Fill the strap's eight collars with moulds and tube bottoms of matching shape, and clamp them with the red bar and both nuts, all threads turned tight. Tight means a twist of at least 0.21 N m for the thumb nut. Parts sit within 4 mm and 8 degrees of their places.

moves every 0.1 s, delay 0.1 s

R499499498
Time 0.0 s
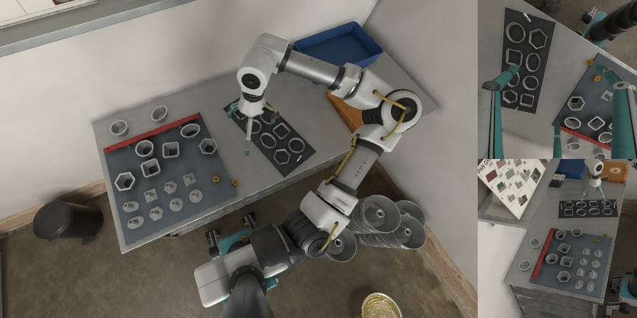C569 R509668345500600500408500461175t500404700i583548700m417548700e594609324

R494503499500496500500t500506500i495497500m505497500
R485510500500490500500t500512500i490494500m510494500
R475518502500484500500t500512500i490494500m510494500
R467523503500479500500t500511500i491495500m509495500
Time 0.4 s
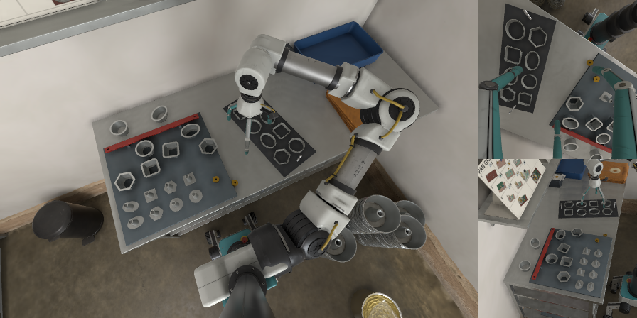C569 R507670345500600500410500456160t500413700i575543700m425543700e592609325

R463526503500477500500t500511500i490495500m510495500
R462527502500476500500t500511500i491495500m509495500
R462528503501476500500t500511500i491495500m509495500
R462528503501475501500t500511500i491494500m509494500
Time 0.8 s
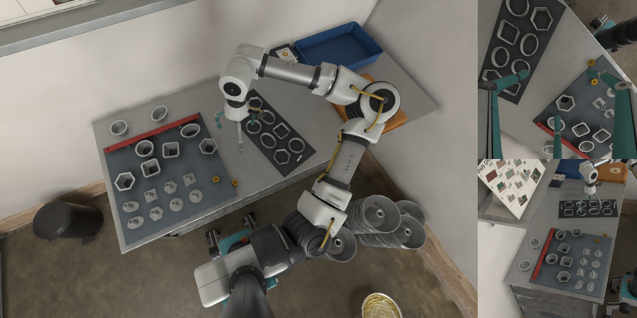C569 R496678346501600499423500436133t500428700i563537700m437537700e584610330

R462528503501475501500t500511500i491494500m509494500
R462528503500475501500t500511500i490494500m510494500e468510516
R462528503500475500500t500511500i490495500m510495500e466509515
R462528503500475500500t500510500i490495500m510495500
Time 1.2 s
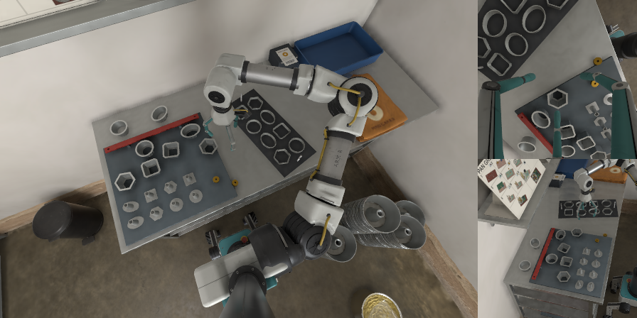C569 R484687348500600500443500418105t500442700i552529700m448529700e574613336

R462528503500475500500i492496500m508496500
R462528503500475501500t500521497i474485496m526485496
R462528503501475501500t500501500i498499500m502499500
R463529502501476501500i505503500m495503500
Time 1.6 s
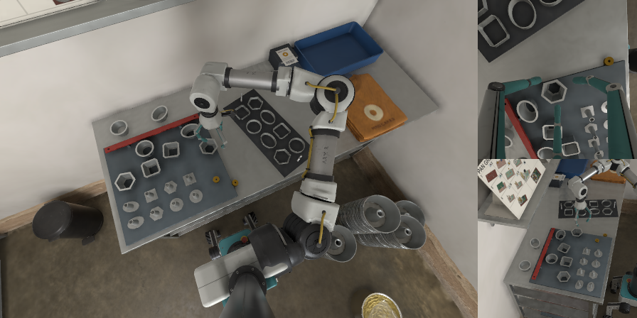C569 R473696349501600499467500406062t500461698i531518698m469518698e562616340

R470530501501478500500
R478531501500483500500
R487525500500489500500
hold
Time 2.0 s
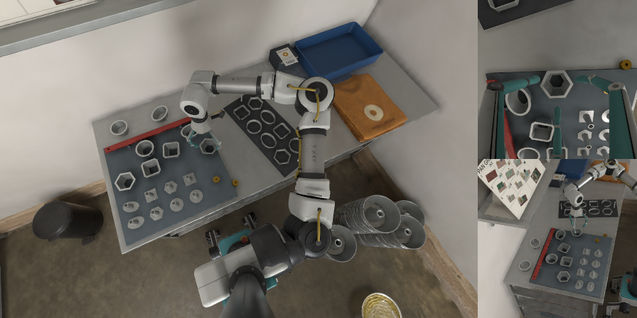C569 R464706350501600500489500401085t500451700i542525699m458525699e552621343

hold
hold
hold
hold
hold
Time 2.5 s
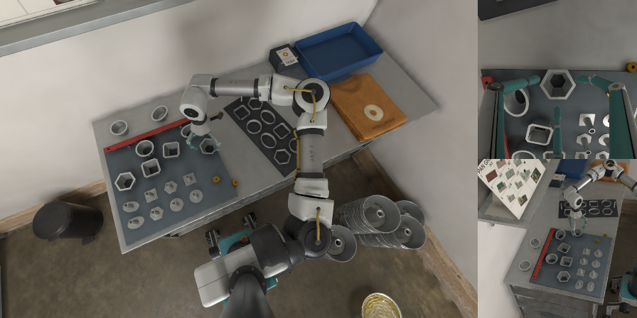C569 R463708350500600500492500400086t500451700i543525699m457525699e551623344

hold
hold
R499498498
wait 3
R500511498
R501522498
R501531498500499500500
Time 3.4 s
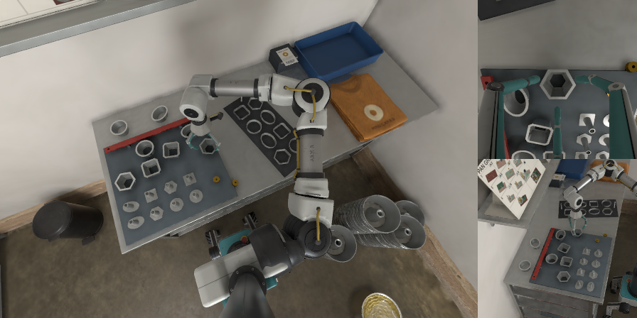C569 R463709350500600500492500400086t500451700i543525699m457525699e551623344

R501531499
R500522498
hold
hold
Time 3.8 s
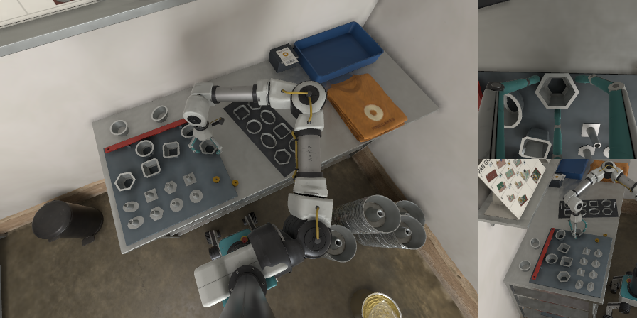C569 R464718350500600500493500400086t500451700i543525699m457525699e550628345

Rt500503499i498498500m502498500
Rt500508499i493496500m507496500
Rt500512500i490494500m510494500
R500499499t500512500i490494500m510494500
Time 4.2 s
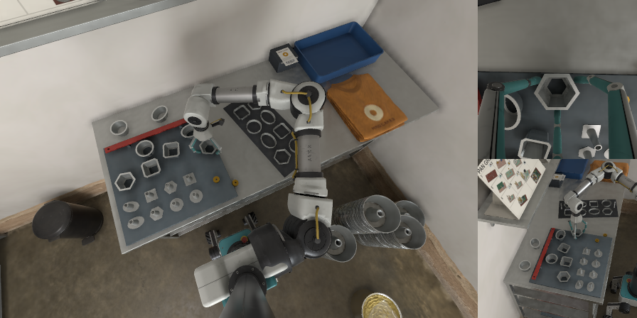C569 R463719350500600500493500400075t500457699i538522699m462522699e550628345

Rt500506500i490494500m510494500
Rt500501500i498499500m502499500
Rt500504499i493496499m507496499
Rt500509498i489494497m511494497
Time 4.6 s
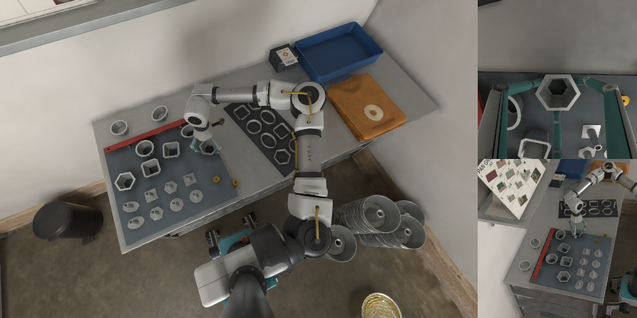C569 R464719350500600500493500400062t500463699i533519700m467519700e550628346

hold
Ri489494498m511494498
Ri489494498
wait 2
R499486499
R499473499e503486496
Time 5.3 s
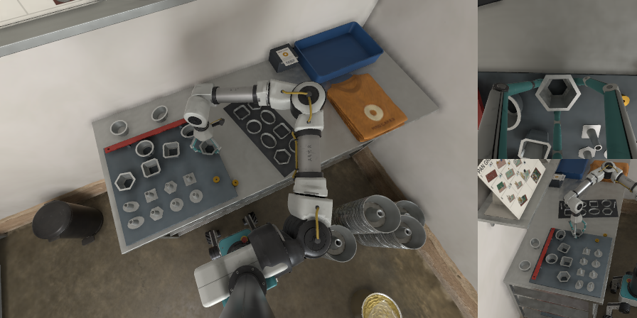C569 R464719350500600500493500400060t500465699i532518699m468518699e550629345

R500458500
R504451503501498500500
R512451512
R521457523500496500500
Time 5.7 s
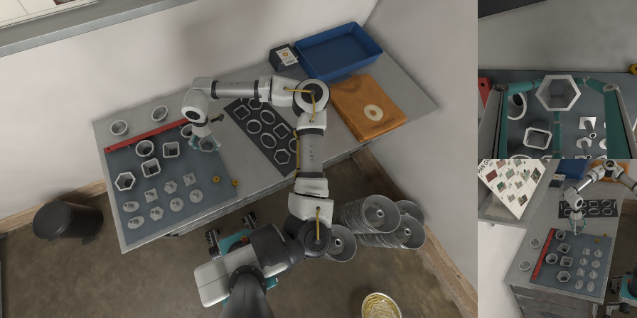C569 R464710350500600500493500400060t500465699i532518699m468518699e551624344

R532469536500496500500t500506499m512495497
R541481547500495500500
R548491554500496500500
R551497558500496500500
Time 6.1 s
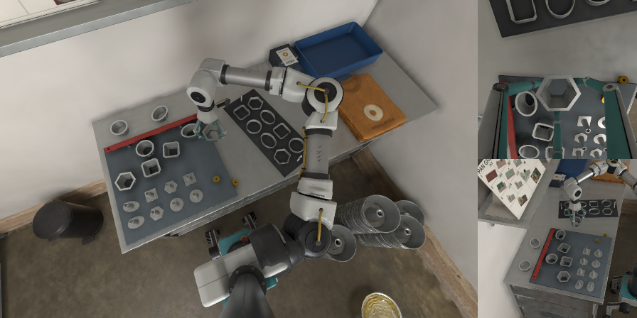C569 R472699360500600500497500400060t500465699i532518699m468519699e559621343

R552499558500495500500e530509496
R552499558500495499500i488495497m511494498
R551498558501495499500
R551498558501495499500
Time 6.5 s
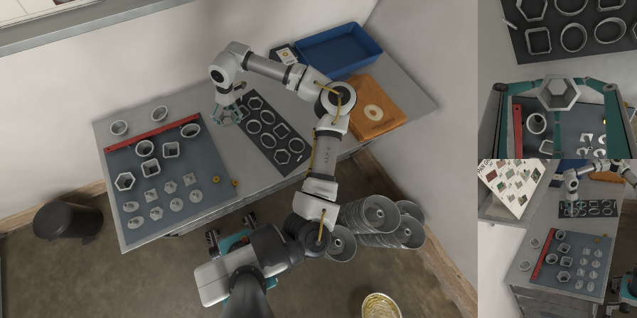C569 R487698378499600499502499400060t500465699i532518699m468519699e569624341

R551499558501495500500
R551499558501495500500
R551501557501496500500
R549505555501496499500
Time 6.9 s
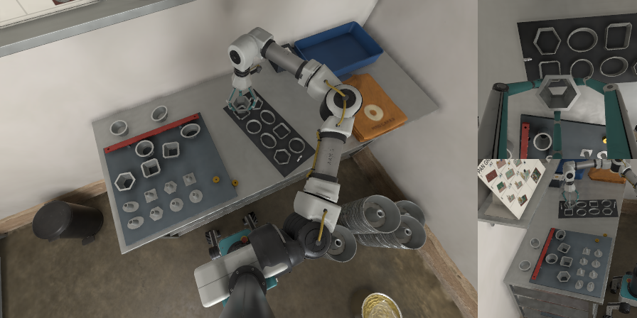C569 R503698397499600499508499400060t500465699i532519699m468518699e573627341

R542517546501496499500
R532528535501496499500
R521535522
R511534512501498500500
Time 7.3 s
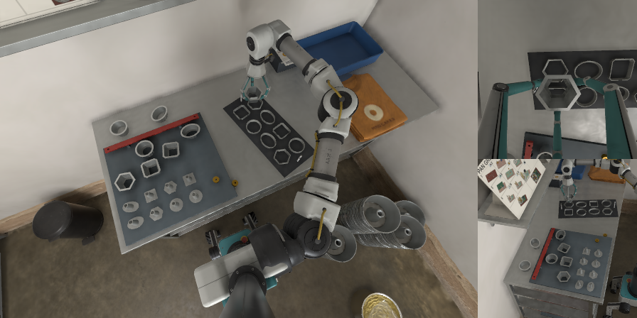C569 R517702412500600499512499401060t500465698i532519699m468518699e573631342

R505524504
hold
hold
hold
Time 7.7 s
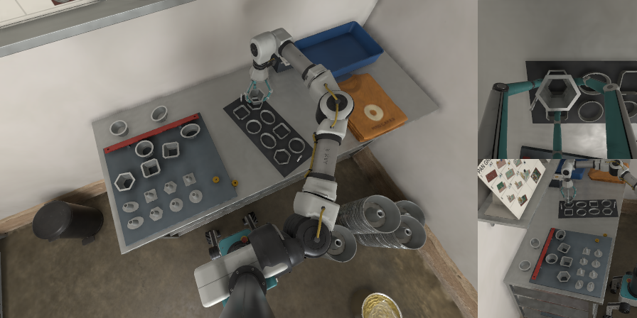C569 R520711415500600500514500401060t500465699i532519699m468518699e573636342

hold
R498506500498500500500
R498514501496500499500
R498518501
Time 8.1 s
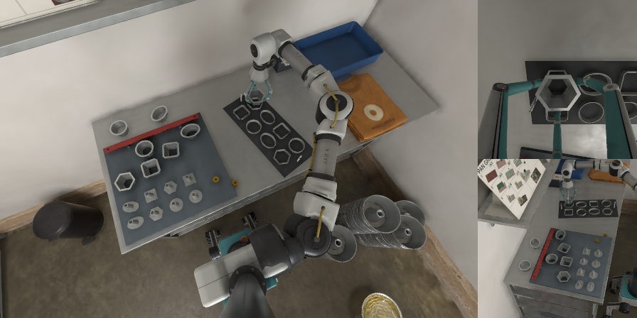C569 R520713416500600499514499401060t500465699i532519699m468518699e573636343

R498518501497500499500
R500516500m512495498
R500514499t500505500i491496499m509496499
R500510499t500501500i497499500m503499500
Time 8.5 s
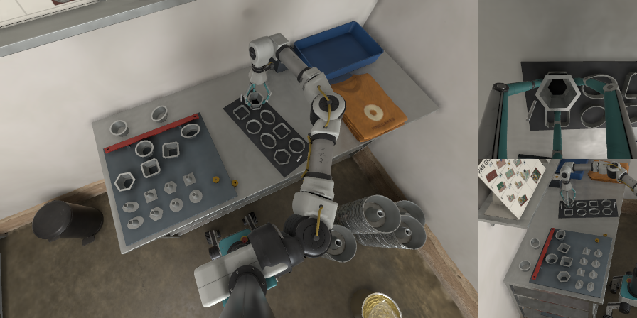C569 R520719416501600496514495401060t500465699i532519699m468519699e569640344

R499505498t500499500i501500500m499500500
Rt500499500i501500500m499500500
Rt500498500i501501500m499501500
Rt500497500i502501500m498501500
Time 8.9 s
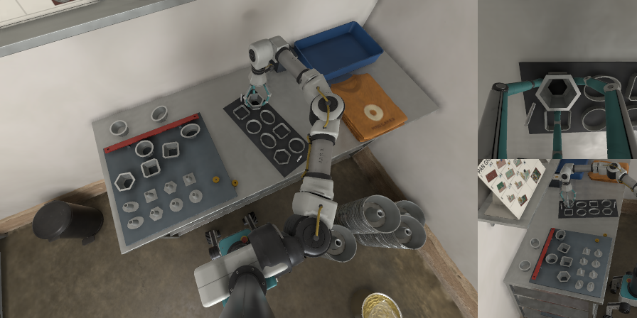C569 R520721416501600496514496401063t500464699i534519699m466519699e569641345

Rt500493500i505503500m495503500
Rt500486500i509505500m491505500
Rt500489501
Rt500494501i505503500m495503500
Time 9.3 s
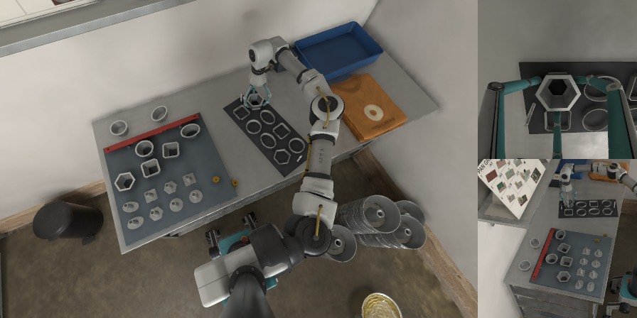C569 R520721416501600496514496401081t500452699i540523699m460523700e569641344

hold
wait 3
R500487499
R499475499500499500500e495490500
R496462500501495500500e493482499
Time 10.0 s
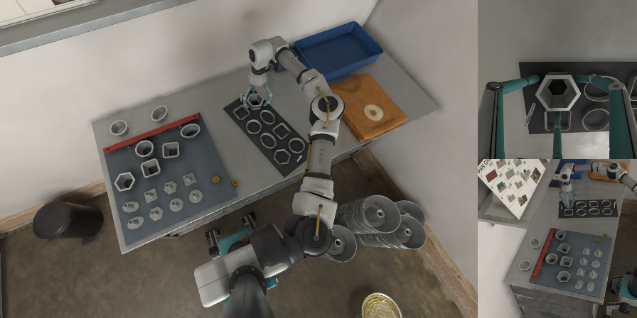C569 R520721416501600495514495401088t500449700i543525699m457525699e569641344

R491456501502490500500t500498500i502501500m498501500e490482499
R481458506503485501500e480484502
R472465510503483501500e470491504
R468477512503485501500
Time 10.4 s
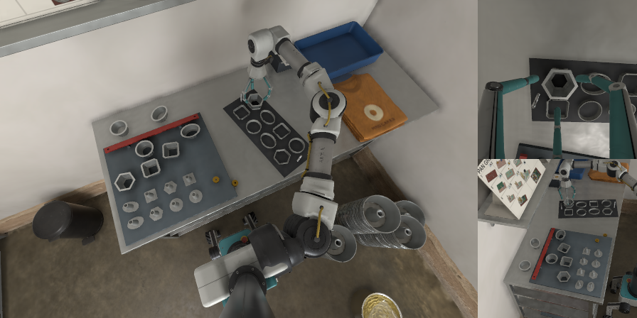C569 R517709417500600497522497402090t500448700i545526699m456526700e567635344

R469486512502489500500
R478493508502494500500
hold
R495498500
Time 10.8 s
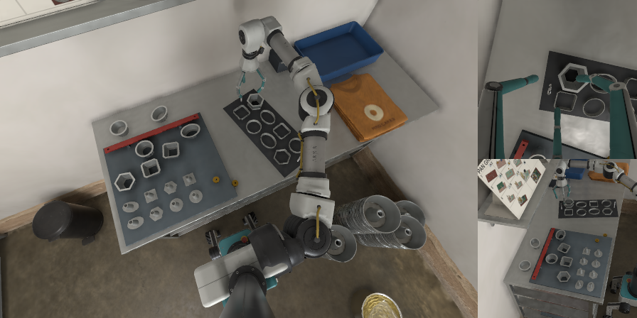C569 R509703421500600499535499406091t500448700i545526699m455526699e557633345

R499498499
hold
hold
B500500501
B497504507
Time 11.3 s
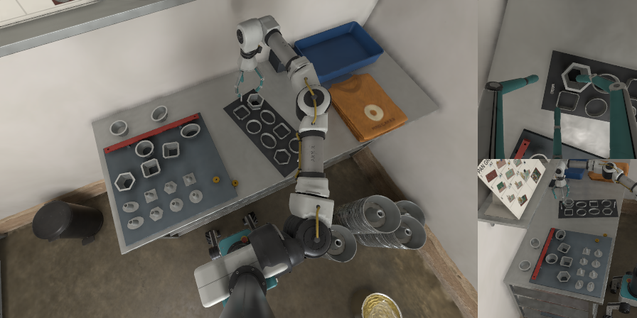C569 R507703422500600500536500407091t500448700i545526699m455526699e556633346

B493510520
B487517534
B481523548
B476528559
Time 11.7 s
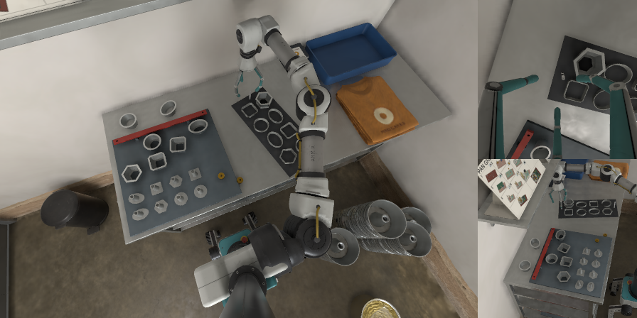C569 R505703421499600500536500407091t500448700i545526699m455526699e556633345

B473532568
B471534574
B469535577
B469535577
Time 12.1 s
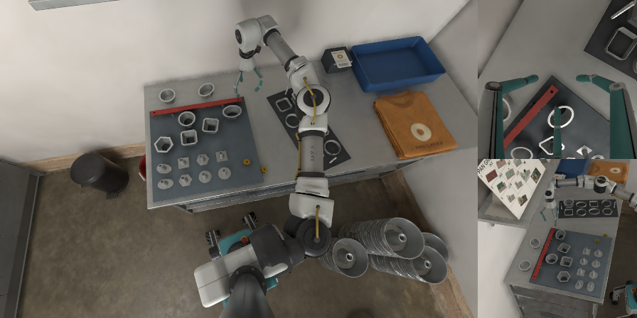C569 R506703421500600500536500407091t500448700i545526699m455526699e559633346

B471533574
B473530568
B477527559
B481522548
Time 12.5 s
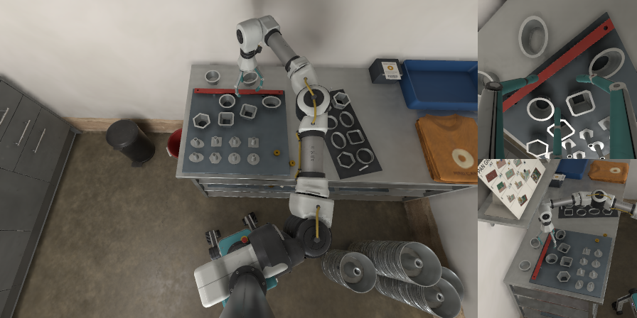C569 R508703422500600500536500407091t500448700i545526699m455526699e561633346

B487516534
B493509520
hold
hold
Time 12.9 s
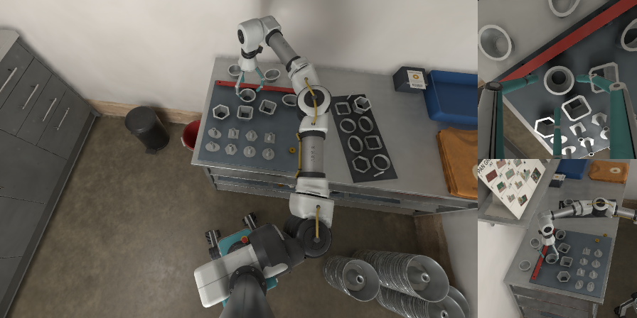C569 R509703423500600500536500407091t500448700i545526699m455526699e559634347

hold
hold
hold
hold
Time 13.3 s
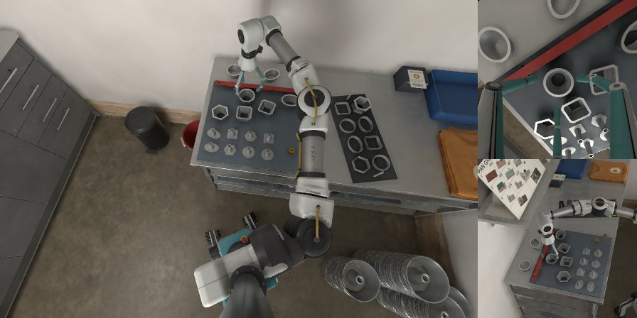C569 R508703422500600500536500407091t500448700i545526699m455526699e556634346

R499510497
R501522497
R502532497
R502535497500501500500
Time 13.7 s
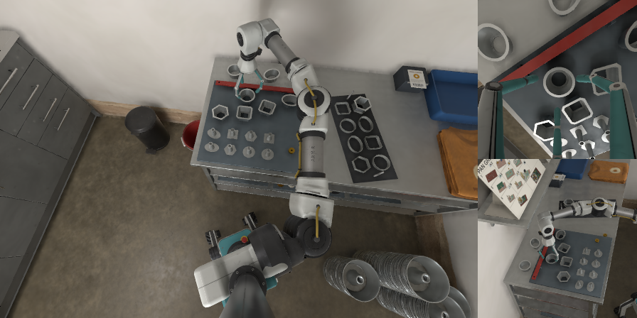C569 R508707422500600500536500407091t500448700i545526699m455526699e556634346

R500532497
R499528497
R499519498
hold
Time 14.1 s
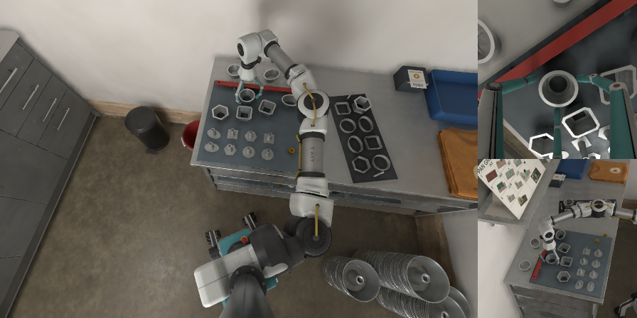C569 R508717422500600500535500406091t500448700i545526699m455526699e558639346

hold
Rt500503500i498498500m502499500
Rt500508500i493496500m507496500
Rt500512500i489494500m510494500
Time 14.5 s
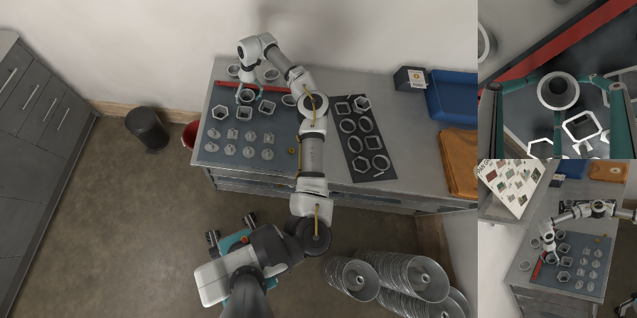C569 R508719421500600500535500406089t500449700i544525699m456525699e558641347

Rt500512500i489494500m510494500
Rt500512500i490494500m510494500
Rt500500499i501501500m510494500
Rt500503499i496497499m504498499
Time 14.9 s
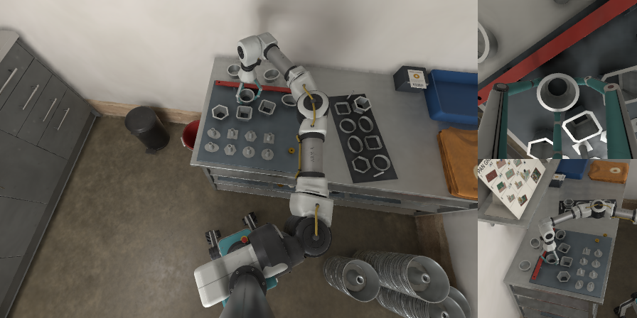C569 R508719421500600500535500406065t500462700i534520700m466519700e558641346

Rt500507498i489493498m508495498
Rt500511498i484491497m508496497
Rm509496498
Rt500509499i486491497m510496498
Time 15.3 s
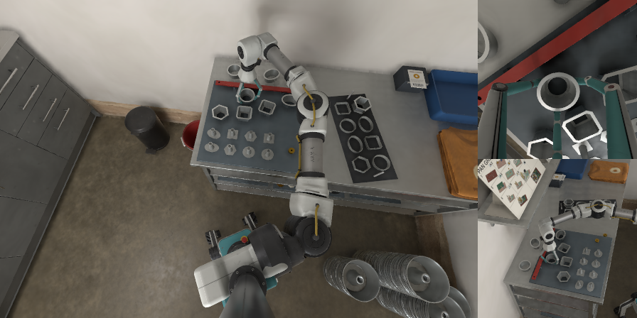C569 R508719421500600500535500406063t500463699i534521699m468518699e558641346

Rt500508499i488490497
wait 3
R500498498
hold
hold
R500485498m510497498
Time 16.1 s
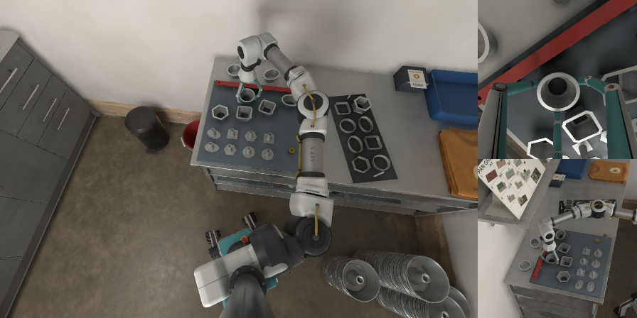C569 R508719421500600500535500406063t500463699i535521699m468518699e558641346

R500472498
R501458498
R505452496
R515452493
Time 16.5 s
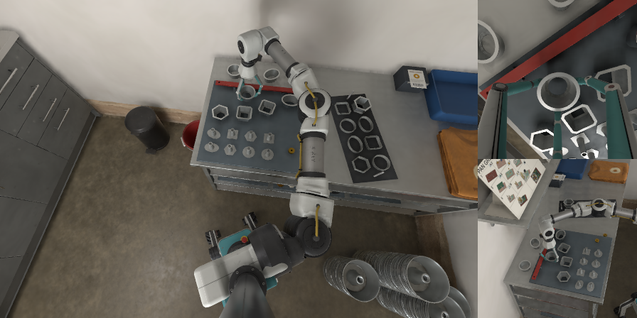C569 R508711421500600500535500406063t500463699i535520699m469519699e558638346

R528456489500501499500
R545467483
R558479479
R568490476499501500500
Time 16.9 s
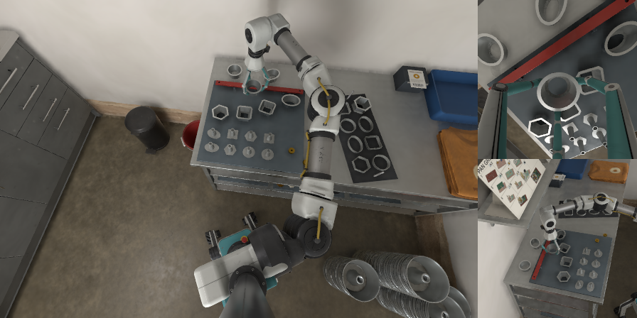C569 R517699419500600501534500406063t500463699i535520699m469519699e565631344

R572495475499502500500
R573498475e561501473
R573498475
R572498474500501500500
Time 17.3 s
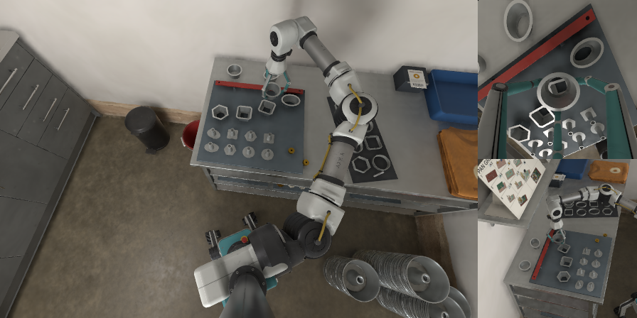C569 R539697412500600500533500406063t500463699i535520699m469519699e585631337

R572498474
R572498474500501500500
R573498475
R572498475500502500500
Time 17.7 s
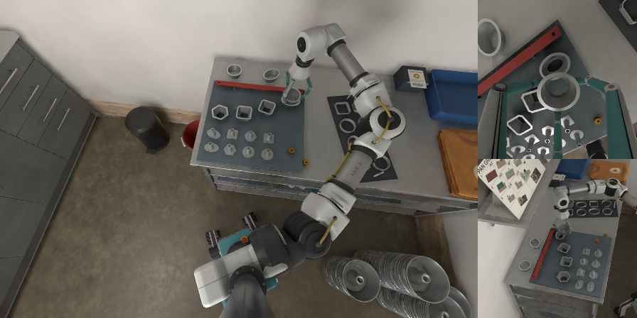C569 R562697404500600501532501405063t500463699i535520699m469519699e602632326

R572499474
R572498475
R573498474499501499500
R573498475499501499500
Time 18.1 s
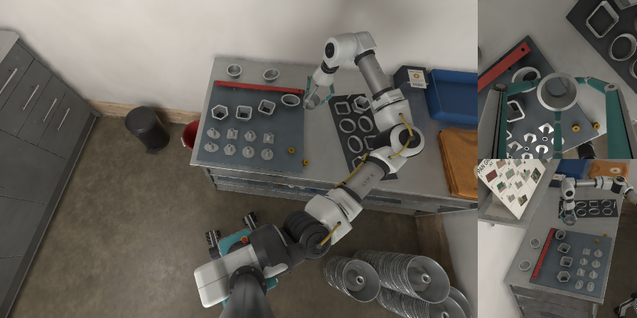C569 R584697397500600501530501405063t500463699i535520699m469519699e616637315

R573499474
R572498475500502499500
R572499475
R572501475
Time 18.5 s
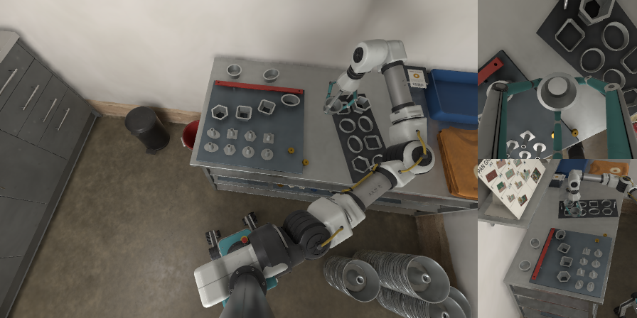C569 R607697390500600500529500404063t500463699i535520699m469519699e624643305

R569506476500501500500
R558517479
R544529483
R527535489499501499500
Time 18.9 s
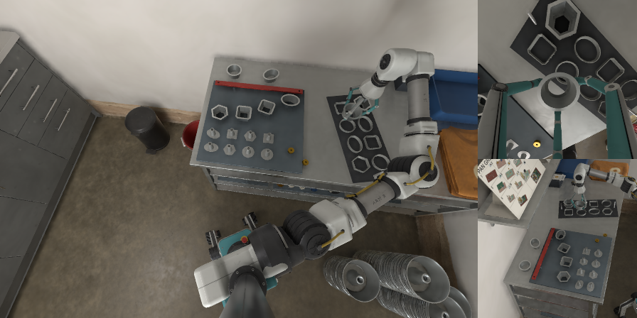C569 R627700384499600500528501404063t500463699i535520699m469519699e629649297

R514534494
R505523496500501499500
hold
R500503498m509497498
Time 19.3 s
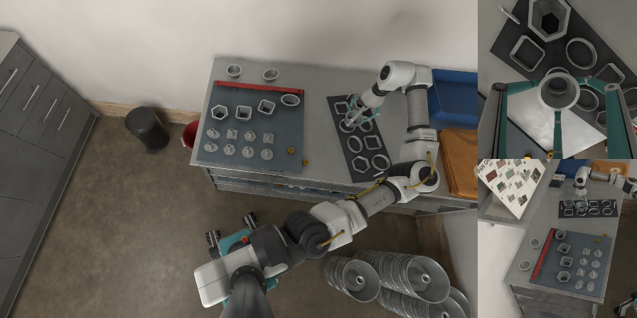C569 R633710382500600500527499404063t500463699i535520699m469519699e631652293

hold
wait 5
R498498499
hold
hold
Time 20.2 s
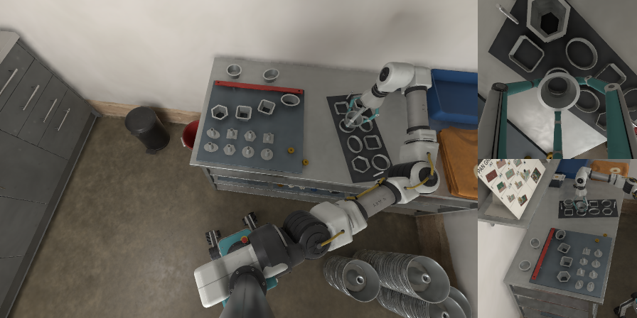C569 R633711382500600500527500404063t500463699i535520699m469519699e631652293

hold
hold
R499506499498500499500
R500514500495500498500
R500519500495500498500
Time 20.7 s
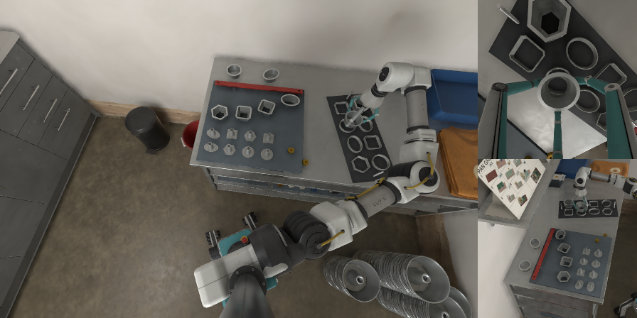C569 R633711382501600500527500404063t500463699i535520699m469519699e631652293

R500519500
R500517499
R500514498t500506499i490493498m506498499
R499510498t500502500i497498500m502499500
